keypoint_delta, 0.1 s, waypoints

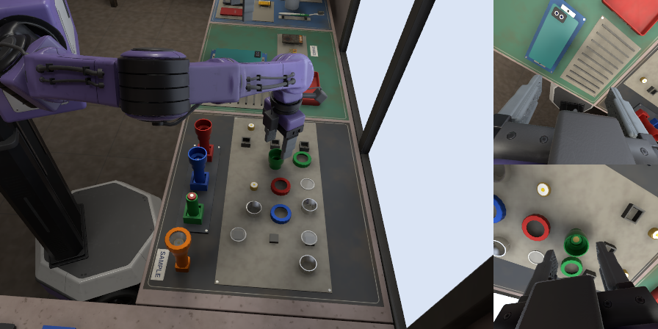R 107 643 628, -1 100 0, -53 0 85, 58. L 6 492 1020, 0 100 0, 35 0 -94, 94. Base. Camera 722, 3 75 66, 100 -4 0

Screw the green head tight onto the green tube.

R500505499504500502499500499 L500500500 B500500500
